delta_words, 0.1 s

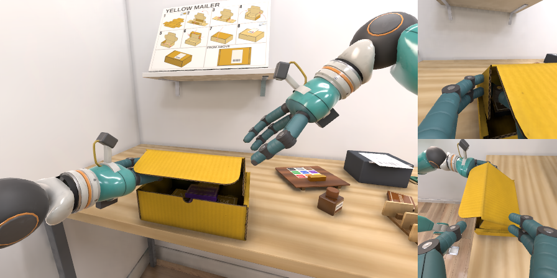R 88 95 301, -69 71 11, 15 -1 99, 74, tips 0 -46 146, 12 45 146, -12 45 147. L -124 163 368, 42 17 89, 90 1 -43, 0, tips 0 4 142, 12 -12 149, -12 -12 145. Base. Head 13 15. Camera 1068, 0 25 97, 100 0 0

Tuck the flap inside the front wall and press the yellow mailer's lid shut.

R left 37 down 4 away 1 tipaway 0 close 7t500503500i500496501m500497500 L down 2 away 1 tipaway 0 open 1t500489493i500510496m500507497 B500500500 E500500
